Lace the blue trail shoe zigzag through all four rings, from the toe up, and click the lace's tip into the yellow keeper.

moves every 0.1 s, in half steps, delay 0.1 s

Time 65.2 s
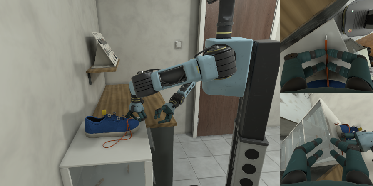C519 R525621481435531431441422520019t519482631i519518631m481518631r481482631e611566563 L490625478497600494589500454002t519509609i519491609m481491609r481509609e505545410

Lt500495500i500505500m500505500r500495500
Lt500500499i500500499m500505500r500495500
Lm500506499r500494499
Lm500507498r500493498
L501498499t500497499i500505498m500505495r500494495
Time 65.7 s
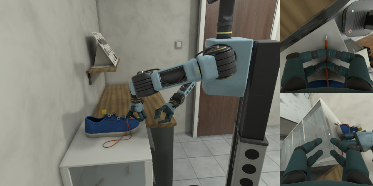C519 R525622481435531431441422520019t519482631i519518631m481518631r481482631e611566563 L490625478497600494589500455000t519506609i519493609m481493612r481507612e505545410

L503496497t500496499i500505498m500506494r500494494
hold
L501496499t500497498i500505497m500506494r500494494
L500496497t500496497i500506496m500507494r500493494
hold
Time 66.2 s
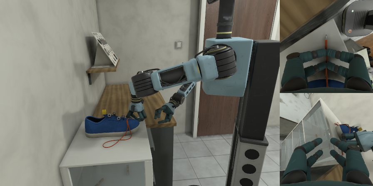C519 R525621481435531431441422520019t519482631i519518631m481518631r481482631e611566563 L490624478497600494589500455000t519505609i519493609m481494610r481506610e505545410

Li500507495m500508494r500492494
Lt500495496m500509493r500492493
L501498499i500508494r500491493
Li500509493m500510492r500491492
hold
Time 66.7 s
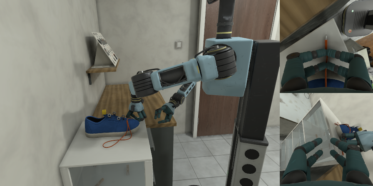C519 R525621481435531431441422520019t519482631i519518631m481518631r481482631e611566563 L490624478497600494589500455000t519505609i519493609m481494610r481506610e505545410

Lt500494495
L501496499t500494496
L503486497
L503470497
L506450489500498503500
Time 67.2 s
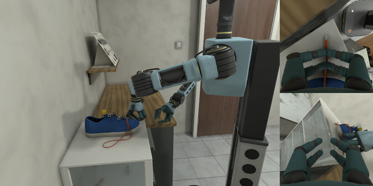C519 R525622481435531431441422521019t519482631i519518631m481518631r481482631e611566563 L490623478497600494589500455000t519505609i519493609m481494610r481506610e505545409

L512432480498496504500
L521414464498490507500
L527402450498486510500t500494495i500510493m500511492r500490492
L530402438498482513500t500493494i500511491m500512490r500489490
L527410436498482513500r500488490
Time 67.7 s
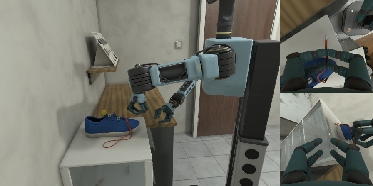C519 R525622481435531431441422521019t519482631i519518631m481518631r481482631e611566563 L493607472492600494591505460000t519505609i519493609m481494610r481506610e502537402

L523424437497484511500
L514442437496484510500
L503464428496484510500
L491486412497484511500
L480506389498482513500
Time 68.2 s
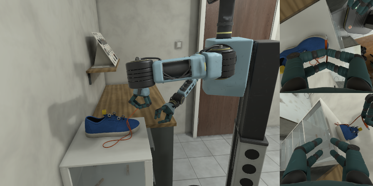C519 R525622481435531431441422521019t519482631i519518631m481518631r481482631e611566563 L496594459484598491595512471000t519505609i519493609m481494610r481506610e501530389

L473518374497480514500
L470524371497478514500
L469524378497478514500
L473520393497480514500
L474514412495484513500
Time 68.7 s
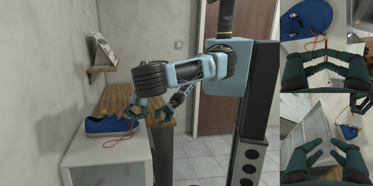C519 R525621481435531431441422520019t519482631i519518631m481518631r481482631e611566563 L490598434476596487596522485000t519505609i519493609m481494610r481506610e507530368

L477504436497486511500
L480492461497486511500
L479470492497486511500
L477450522497484511500
L474430548498484513500
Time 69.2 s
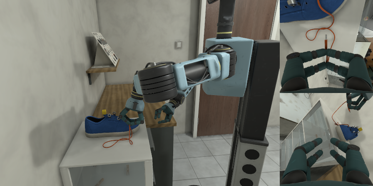C519 R525621481435531431441422520019t519482631i519518631m481518631r481482631e611566563 L484596424470594483595529494000t519505609i519493609m481494610r481506610e512529359

L473422562498482513500
L475422566498482513500
L480430563497484511500e469468571
L483448555498488510500e474474569
L488468545498490510500
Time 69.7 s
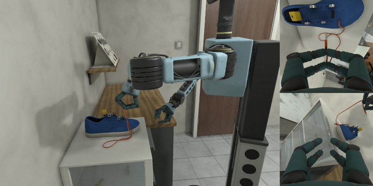C519 R525622481435531431441422520019t519482631i519518631m481518631r481482631e611566563 L479581436465591477593537506000t519505609i519493609m481494610r481506610e506525371

L494504534
L498538524
L501564518500498503500
L503576511
L504574510501500501500
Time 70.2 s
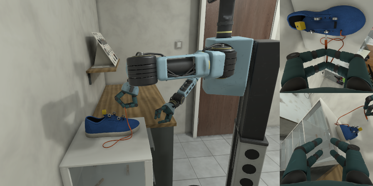C519 R525622481435531431441422520019t519482631i519518631m481518631r481482631e611565562 L477586442463589475591541509000t519505609i519493609m481494610r481506610e503525380

L504564510
L505548509
L504532507
L503518503
hold
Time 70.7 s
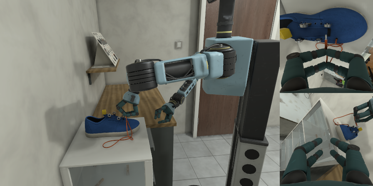C519 R525622481435531431441422520019t519482631i519518631m481518631r481482631e611565563 L477597444462589475591541509000t519505609i519493609m481494610r481506610e502530383

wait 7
L503500500
hold
hold
L499508501499500499500
L496518501
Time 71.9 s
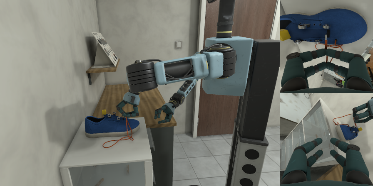C519 R525622481435531431441422520019t519482631i519518631m481518631r481482631e611565563 L477598445462589475591541509000t519505609i519493609m481494610r481506610e502531384

L491526503496500498500
L490526504
L493520510
L495514515
L497508520
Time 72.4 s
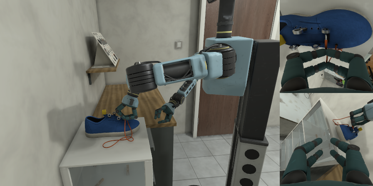C519 R525622481435531431441422520019t519482631i519518631m481518631r481482631e611565563 L476603446463589474591540508000t519505609i519493609m481494610r481506610e502533387

L498504521
L498502521
L498502521
L497502520
L498502518
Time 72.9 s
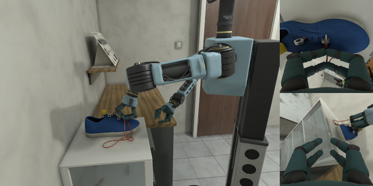C519 R525622481435531431441422520019t519482631i519518631m481518631r481482631e611565562 L475604450463589473591540508000t519505609i519493609m481494610r481506610e501534391

hold
hold
hold
hold
hold
hold
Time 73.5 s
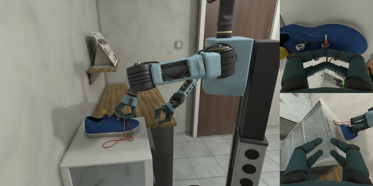C519 R525622481435531431441422520019t519482631i519518631m481518631r481482631e611565563 L474604453463589474591540508000t519505609i519493609m481494610r481506610e501534394

hold
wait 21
Lt500497496i500507494m500507493r500493493
Lt500503499i500499498m500499497r500501497
Lt500508500i500494499m500493499r500507499
Lt500508501i500493501m500492500r500508500
